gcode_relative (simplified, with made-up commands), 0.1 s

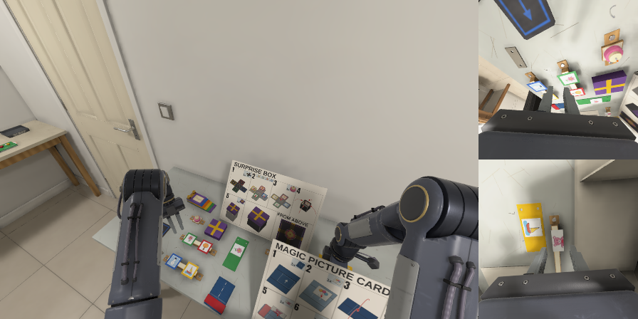R 433 -243 74, 0 0 -100, -97 23 1, 45. L 483 363 83, -37 -38 -85, 72 -70 0, 20. Base. Camera 59 17 819, 78 15 -61, 19 -98 0

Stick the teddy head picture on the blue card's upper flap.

T1 G91 G1 X0.0 Y0.0 Z0.0 A-0.1 B0.1 C-0.1 S42.7
